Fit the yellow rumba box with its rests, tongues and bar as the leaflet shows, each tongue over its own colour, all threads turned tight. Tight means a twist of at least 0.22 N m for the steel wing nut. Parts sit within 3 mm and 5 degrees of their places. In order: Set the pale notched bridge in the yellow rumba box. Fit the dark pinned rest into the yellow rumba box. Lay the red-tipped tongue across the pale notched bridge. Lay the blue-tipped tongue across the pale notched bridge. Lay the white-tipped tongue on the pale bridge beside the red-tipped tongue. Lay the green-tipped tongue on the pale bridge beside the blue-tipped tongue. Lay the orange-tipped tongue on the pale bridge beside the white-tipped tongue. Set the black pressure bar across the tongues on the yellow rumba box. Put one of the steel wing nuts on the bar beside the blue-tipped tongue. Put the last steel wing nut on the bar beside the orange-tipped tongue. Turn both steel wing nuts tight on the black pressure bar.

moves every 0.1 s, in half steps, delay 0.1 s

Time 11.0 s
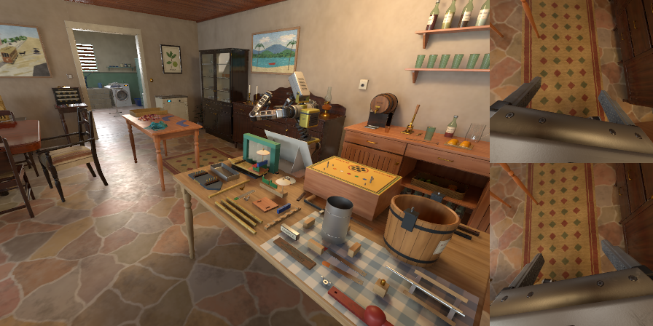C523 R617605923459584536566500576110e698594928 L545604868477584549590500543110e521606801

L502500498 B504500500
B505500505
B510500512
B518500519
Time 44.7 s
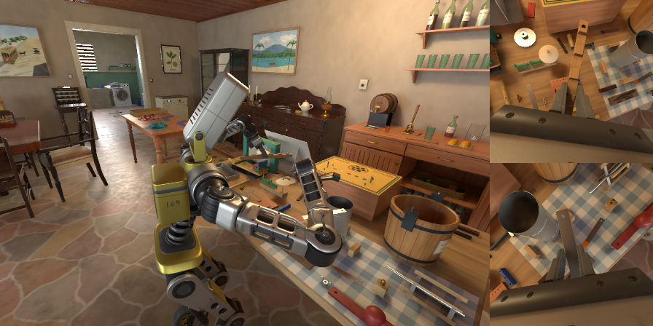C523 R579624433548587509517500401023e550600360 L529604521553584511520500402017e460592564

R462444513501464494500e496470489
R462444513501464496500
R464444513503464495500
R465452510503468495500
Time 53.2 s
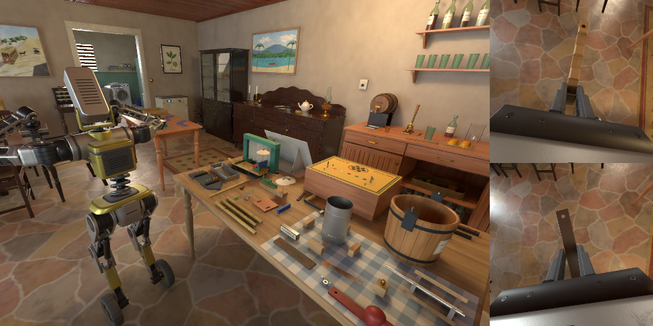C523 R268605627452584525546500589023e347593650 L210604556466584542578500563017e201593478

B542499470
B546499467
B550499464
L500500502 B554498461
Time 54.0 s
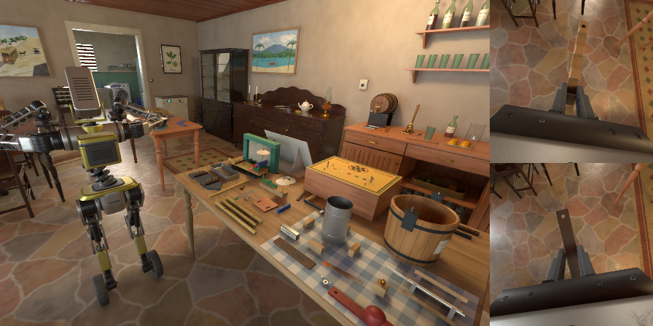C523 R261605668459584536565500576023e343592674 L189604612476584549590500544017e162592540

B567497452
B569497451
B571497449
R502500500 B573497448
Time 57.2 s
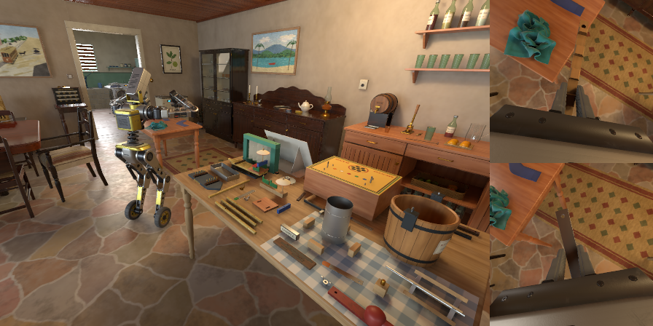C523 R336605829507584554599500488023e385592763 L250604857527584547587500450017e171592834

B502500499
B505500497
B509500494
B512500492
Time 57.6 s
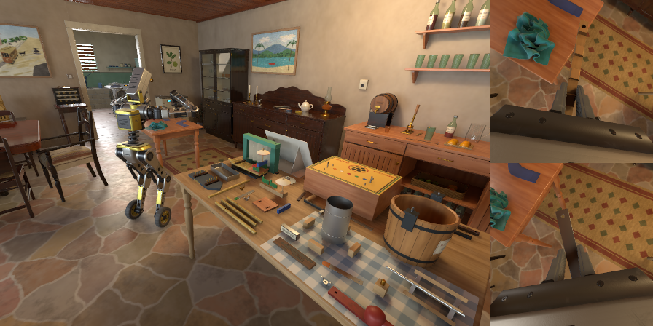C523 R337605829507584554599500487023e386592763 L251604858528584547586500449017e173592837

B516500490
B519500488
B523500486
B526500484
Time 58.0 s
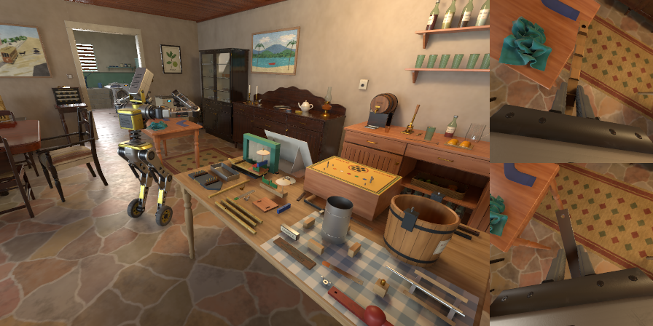C523 R342605834509584554599500484023e389592766 L257604865529584546585500447017e179592848

B529499482
B532499480
B535499478
B538499476
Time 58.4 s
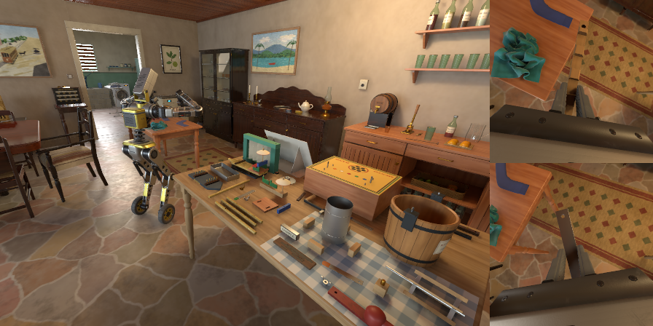C523 R352605841512584553598500479023e396592771 L269604877532584544581500442017e190592865

B541499474
R502500500 B544499473
B546499471
B549499469
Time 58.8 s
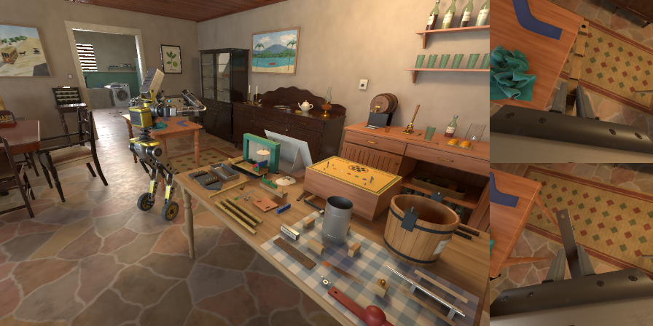C523 R366605850516584552596500471023e404592778 L286604893535584542577500436017e208592888

L502500500 B552498467
B554498466
B557498464
R500500498 B559498463
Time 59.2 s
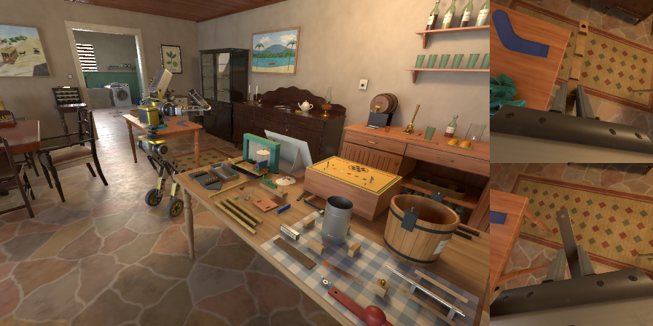C523 R385605860521584550592500461023e416592784 L310604911539584538570500428017e232592915

B561498462
B563498460
B565498459
B567497458
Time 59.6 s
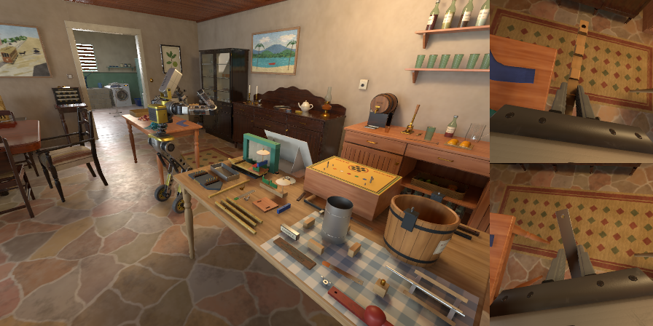C523 R409605869527584547587500451023e430592790 L340604929543584533561500420017e263592942

B568497457
B570497456
B571497455
B572497455
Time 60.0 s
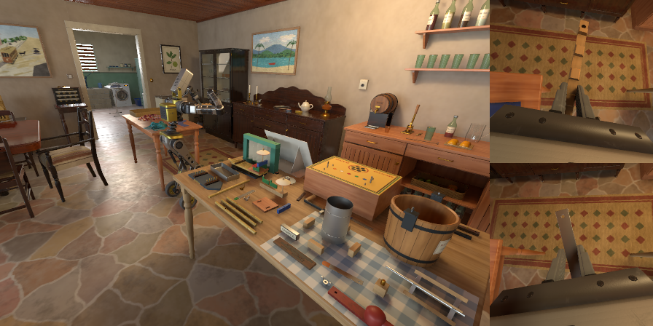C523 R436605876533584543580500440023e447592795 L375604945547584527549500413017e302592968

B573497454
B574497453
B575497453
B576497453
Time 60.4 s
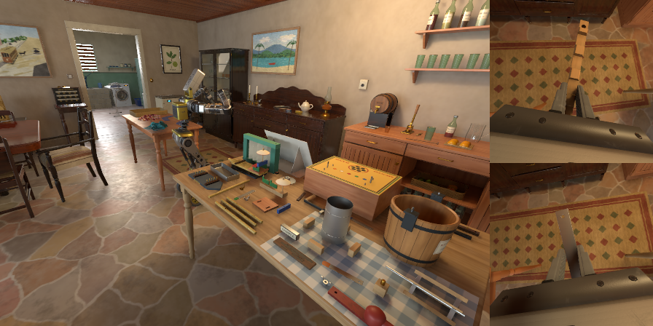C523 R465605880539584538570500429023e465592798 L415604956551584520537500407017e346592990

B576497452
B576496452
B576496452
B576497452
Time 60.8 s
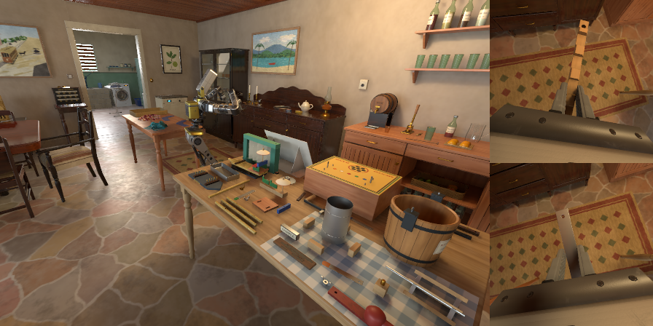C523 R496605879544584532559500419023e484592798 L458604962553584512523500403017e394592999

B576497452
B576497452
B575497453
B575497453
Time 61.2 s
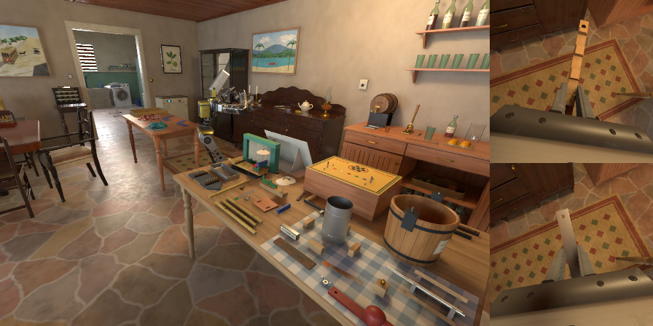C523 R527605874548584525547500412023e503592795 L501604961554584505508500400017e444592999

B574497454
B573497454
B571497455
B570497456
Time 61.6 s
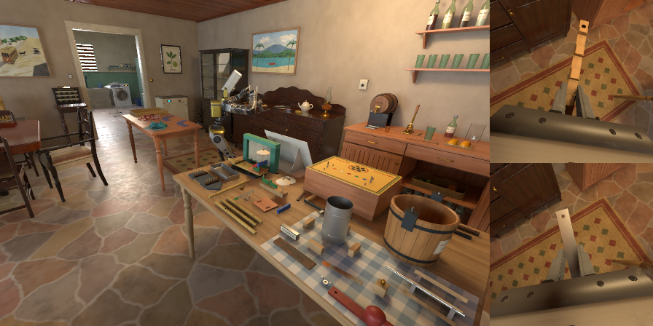C523 R555605865551584518534500406023e520592790 L542604955554584497494500400017e493592999

B569497457
B568497457
B566497458
B563498460
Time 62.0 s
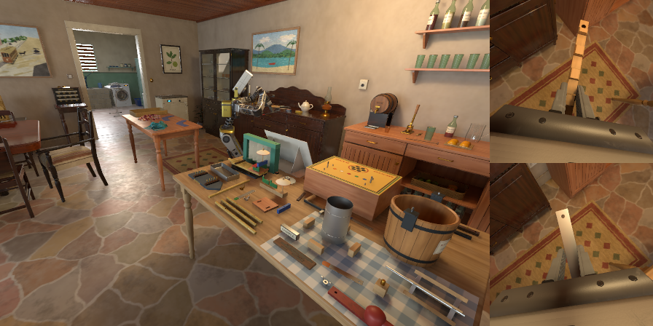C523 R580605852553584511521500402023e536592783 L579604943553584490481500402017e538592999

B561498461
B560498463
B558498464
B555498465
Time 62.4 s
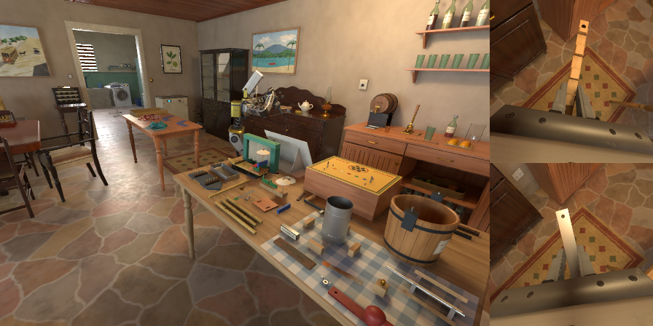C523 R601605839554584505510500400023e549592776 L611604929552584484470500405017e576592999

B553498466
B550499468
B548499470
B545499472
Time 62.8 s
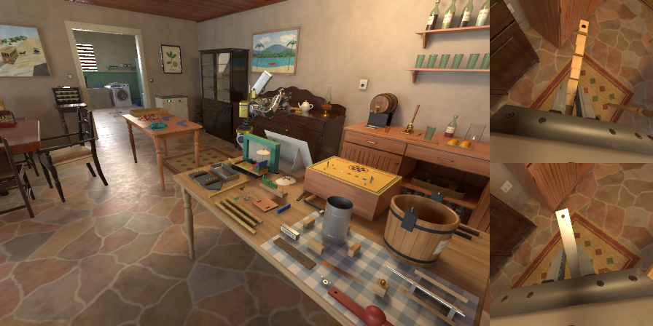C523 R617605825555584500500500400023e559592768 L636604914550584479460500408017e608592988

B542499474
R500500500 B539499476
B536499477
B533499479
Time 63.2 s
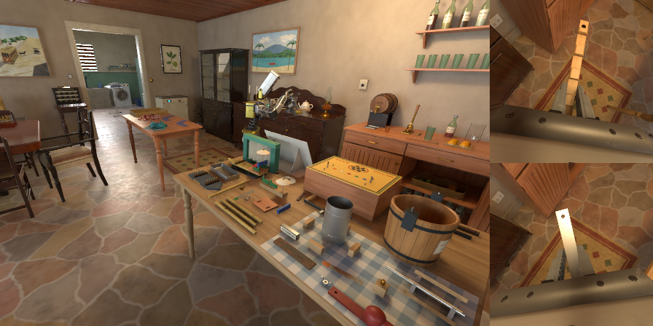C523 R630605813554584495492500400023e566592761 L655604901548584475453500412017e632592977

B530500481
R500498502 L498500502 B527500483
B523500485
B520500488
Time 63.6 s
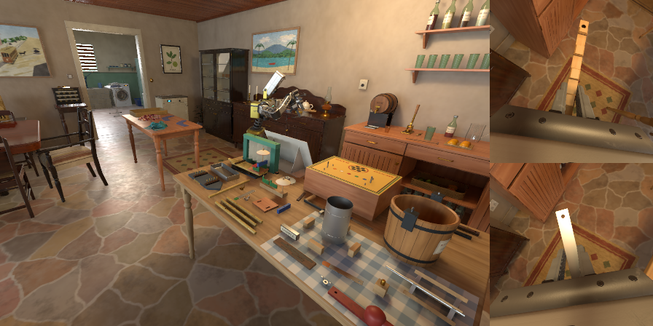C523 R638605805554584492486500401023e571592756 L668604891547584472448500414017e648592969

B517500490
B514500492
B510500493
R498500500 B506500496
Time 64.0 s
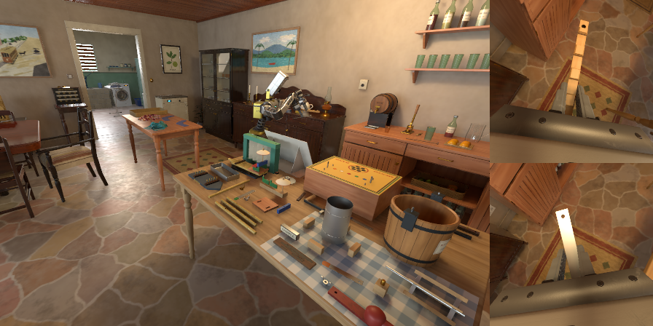C523 R642605800554584491483500401023e574592754 L674604885546584471446500416017e656592964

B503500498
B502500499
B504500498
B508500496
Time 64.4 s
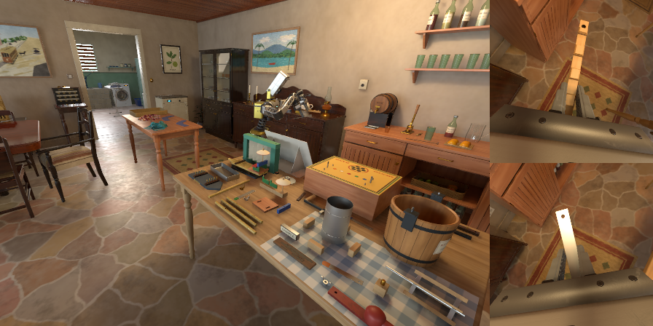C523 R642605799554584490482500402023e574592753 L675604884546584470445500416017e658592963

L502500500 B513500494
B518499491
B522499489
B525500488
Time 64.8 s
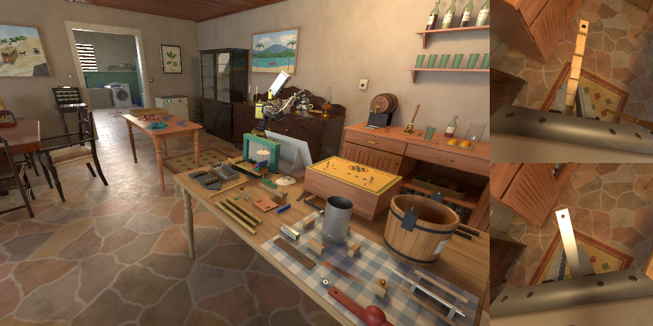C523 R646605795554584489480500402023e577592750 L681604879545584469443500418017e667592957

B528500486
B532500484
B536499482
B540499480
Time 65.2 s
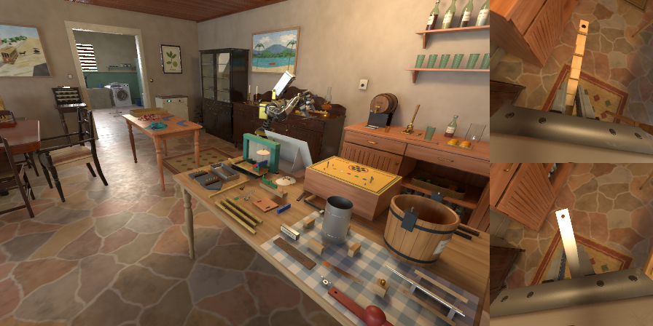C523 R654605786553584487476500403023e584592744 L693604868544584467440500420017e683592947

R500500498 B544499479
L500500498 B547499477
B549499476
B552499474
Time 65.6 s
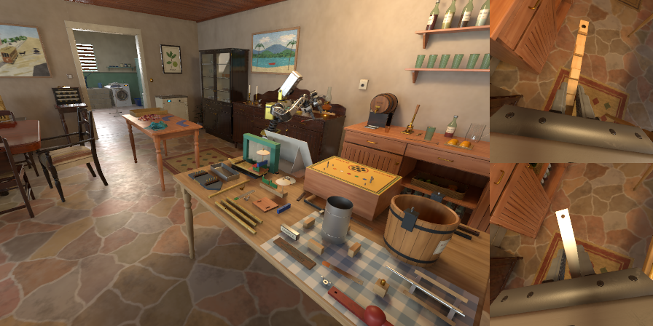C523 R666605771552584483470500405023e593593734 L710604851541584464435500424017e706592930

B556499472
B559498471
B561498470
B563498469
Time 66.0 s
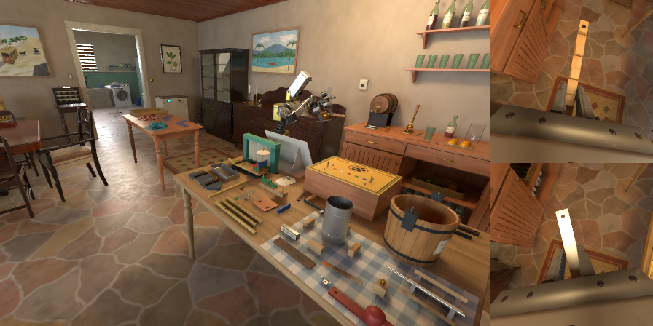C523 R678605753550584479462500408023e603593722 L729604828538584461428500430017e733592906

B565498468
B567498467
B569498466
B571498465
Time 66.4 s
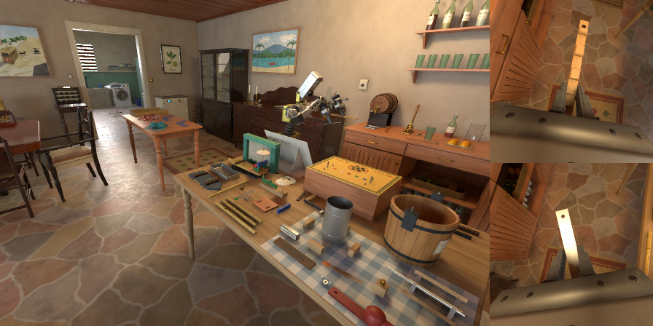C523 R691605730548584474453500412023e613593706 L749604800534584457422500438017e761592877

B572498464
B573498464
B574497463
B575497463
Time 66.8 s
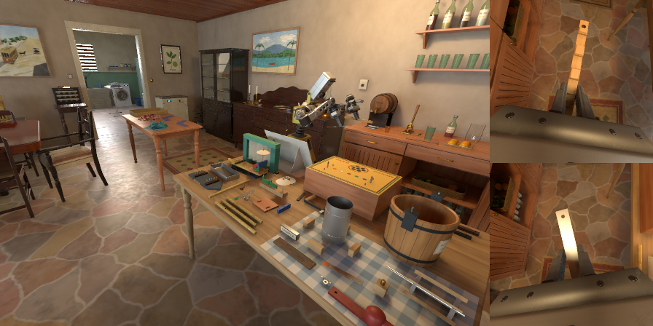C523 R703605703545584469443500418023e623593688 L768604766529584454415500447017e788592841

B575497463
B575498463
B575498463
B576497463
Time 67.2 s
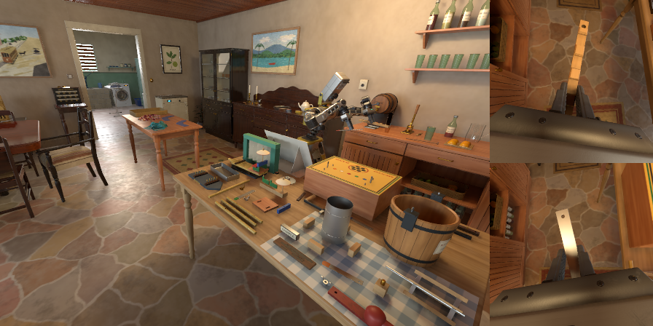C523 R712605674541584464434500425023e630593668 L784604729524584451410500457017e812592802

B575497463
B574497463
B573498463
B572498464
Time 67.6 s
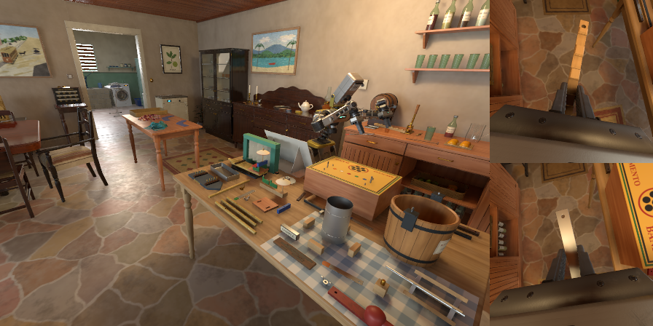C523 R717605644537584460426500433023e636593647 L795604691518584449406500467017e831592760

B571498465
B570498466
B568498467
B566498468
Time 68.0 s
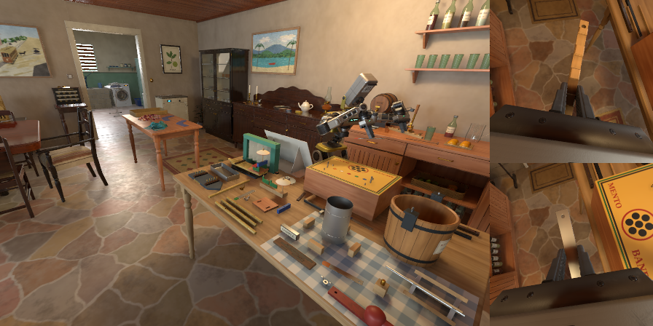C523 R719605615532584456419500441023e639593628 L802604654513584447403500477017e845592719

B563498468
B561498469
B559498471
B556499473
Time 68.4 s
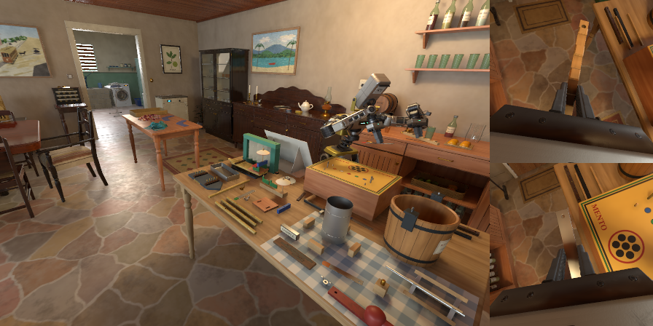C523 R718605590528584453414500449023e639593610 L804604621507584446401500487017e853592682

B553499474
B550499475
B547499477
B544499478
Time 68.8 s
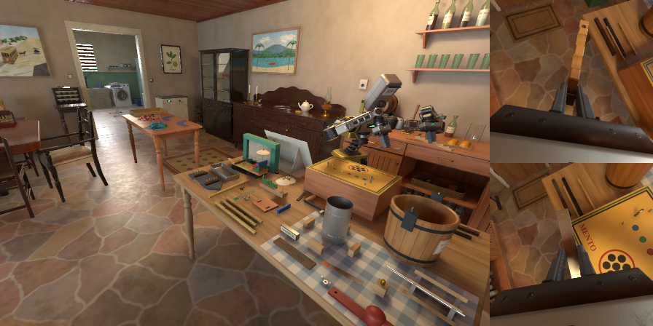C523 R716605569524584451410500456023e639593596 L804604593503584446400500494017e858592651

B540499480
B537499482
R500498502 L500498502 B533500484
B529500485
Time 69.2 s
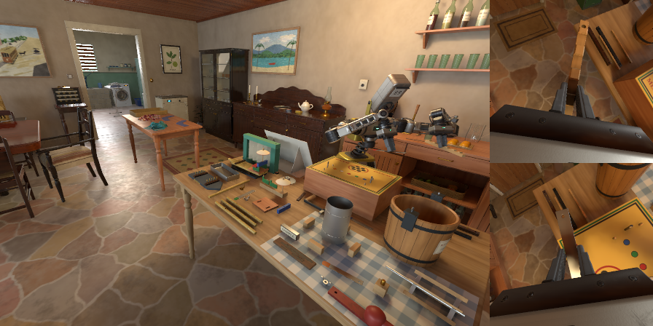C523 R713605554521584450408500461023e637592585 L802604572500584446400500500017e859592628

B525500487
B522499489
R500500500 B518500492
B514500494
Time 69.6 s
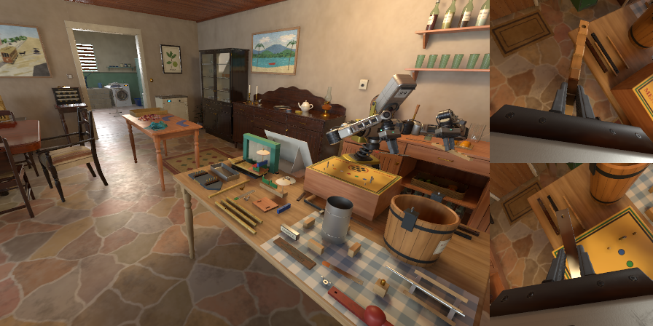C523 R711605544519584449407500464023e637592579 L800604559498584446400500504017e860592614

B509500495
B505500497
hold
hold
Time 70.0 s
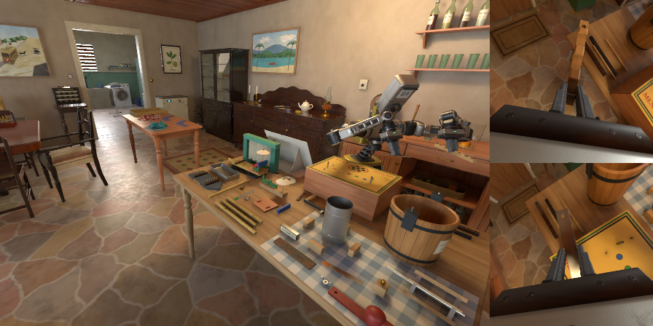C523 R710605541519584449406500466023e636592577 L800604555497584446400500505017e860592610

hold
L500500500
hold
hold
hold
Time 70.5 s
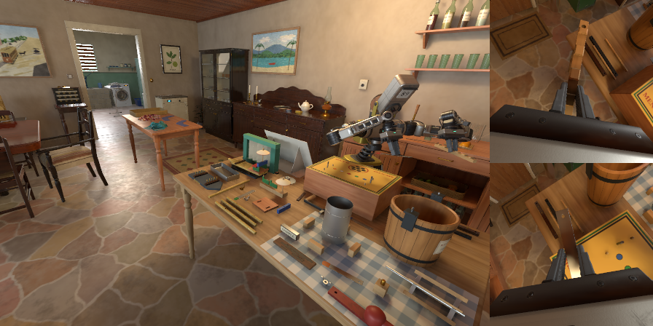C523 R710605541519584449406500466023e636592577 L800604555497584446400500505017e860592611

B500500496
B501500486
B503500474
R498500500 L498500498 B505500463
L498500498 B506500453
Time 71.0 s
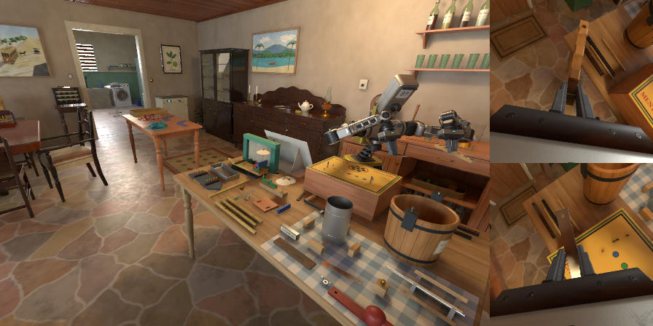C523 R704605542516584448404500471023e631592584 L795604551494584446401500511017e856592601

R498500500 B506500444
B507499437
L498498500 B508499431
B508499426
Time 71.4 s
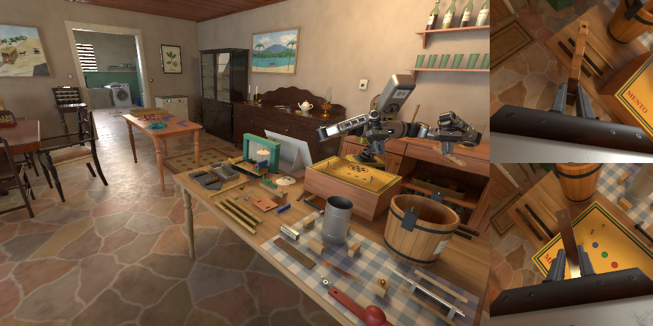C523 R685605547506584446401500488023e620593602 L776604540485584448404500528017e844592577

B508500423
B509500422
L500500500 B509499423
R498500500 B508499425
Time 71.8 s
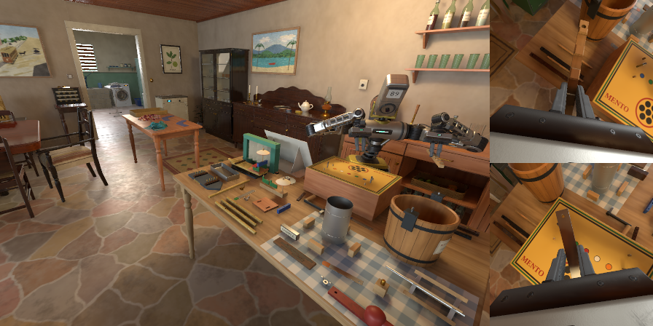C523 R662605559494584446401500511023e612593628 L748604531473584453413500549017e824592550

B508499429
B507500435
B506500443
R502500500 B505500452
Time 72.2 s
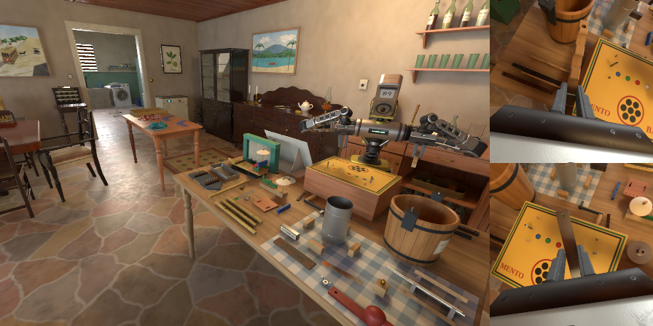C523 R644605574483584448405500532023e609593651 L723604528464584459425500566017e801592533

B504500462
R502500498 L502500500 B503500472
B502500484
R502498498 L504500499
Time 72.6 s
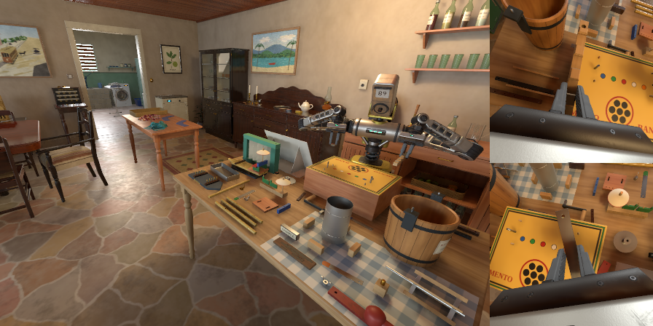C523 R636605583477584450409500542023e610593661 L710604529460584463433500574017e791592526

hold
hold
hold
hold
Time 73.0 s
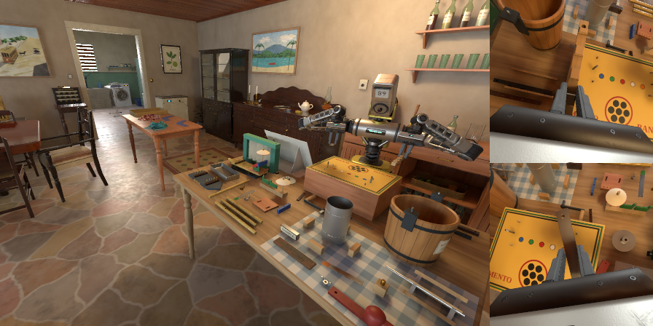C523 R636605583477584450409500542023e610592660 L710604529460584463433500574017e791593526

hold
L494502503500506500500
L487504508500512500500
L476508514500520500500
L469512520500528500500
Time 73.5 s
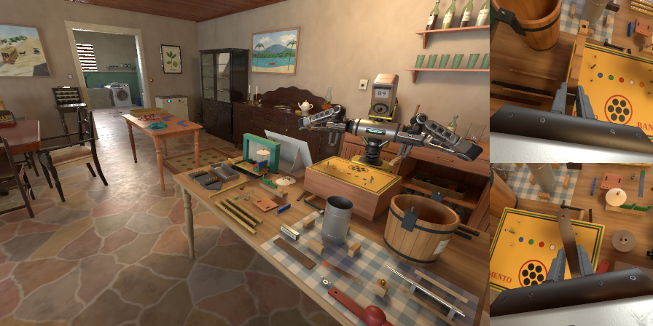C523 R636605583477584450409500542023e610592660 L708605530458584466438500578017e790593526

L463514523500534500500
L460514526500536502500
L460516526500536502500
L462516525500536500500
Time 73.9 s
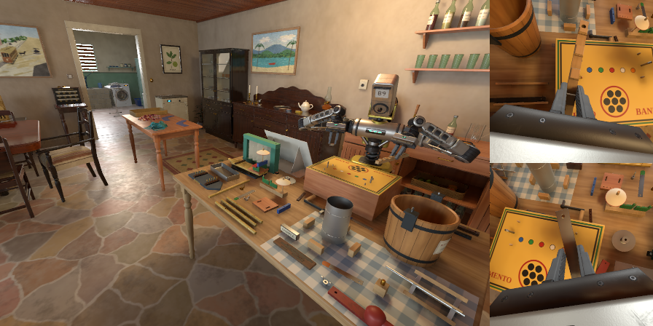C523 R636605583477584450409500542023e610592660 L700608535450584478459500591017e786597525

L462516525500538500500
L462514527500538500500
L462514527500536500500
L462514527500536500500
